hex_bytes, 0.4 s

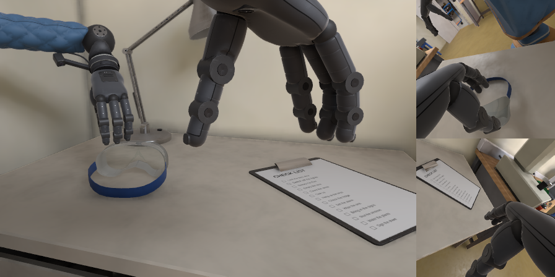R 47 58 254, 0 100 0, 94 0 34, 96, tips 17 -13 122, 29 106 124, 6 107 125, -18 107 121. L -216 158 623, 0 100 0, -49 0 87, 63, tips 17 -7 124, 27 -86 125, 6 -87 125, -16 -87 121. Camera 257, 0 26 96, 100 -1 0

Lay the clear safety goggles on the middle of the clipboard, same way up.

8008008008008008000008008008008008008008008008008008008008057FA8FE7F57E97E86A67FE7BB8007F984480180084C801804840803
